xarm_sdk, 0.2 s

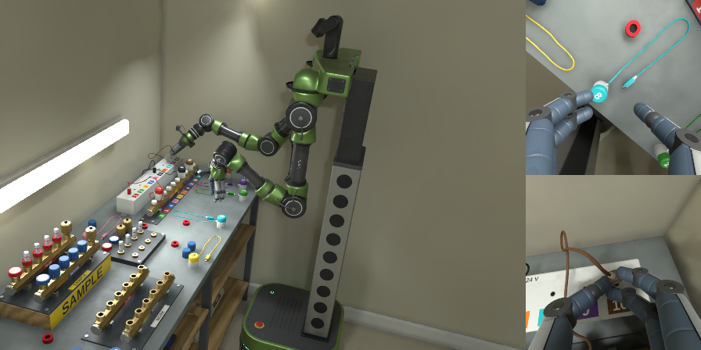R 771 -210 116, 67 -7 -74, -8 -100 2, 0, tips 0 -10 145, 12 12 146, -12 -3 141. L 401 203 143, 0 0 -100, 64 -77 0, 49, tips 0 34 145, 12 -32 146, -12 -33 146. Base. Camera -162 2007 1119, 18 -89 -41, -96 -24 10
right.set_servo_cartesian([771.3, -210.4, 115.9, 178.8, -42.0, -4.0])
right.set_gripper_position(0)
right.move_thumb(0.0, -9.9, 145.3)
right.move_index(11.5, 11.7, 145.6)
right.move_middle(-11.5, -2.9, 141.3)
left.set_servo_cartesian([400.5, 203.0, 143.0, 179.9, 0.2, 40.1])
left.set_gripper_position(332)
left.move_thumb(0.0, 33.9, 145.3)
left.move_index(11.5, -32.4, 146.0)
left.move_middle(-11.5, -32.5, 146.1)
base.move(0.0, 0.0, 0.0)

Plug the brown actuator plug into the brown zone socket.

right.set_servo_cartesian([771.3, -211.2, 116.7, 186.0, -39.4, -11.7])
right.move_thumb(0.0, 2.6, 139.9)
right.move_index(11.5, -7.1, 136.6)
right.move_middle(-11.5, -3.7, 141.1)
left.set_servo_cartesian([400.7, 202.8, 142.8, 179.9, 0.2, 40.1])
left.set_gripper_position(335)
left.move_thumb(0.0, 34.1, 145.3)
left.move_index(11.5, -32.6, 146.0)
left.move_middle(-11.5, -32.8, 146.1)
base.move(0.1, -0.1, 0.0)
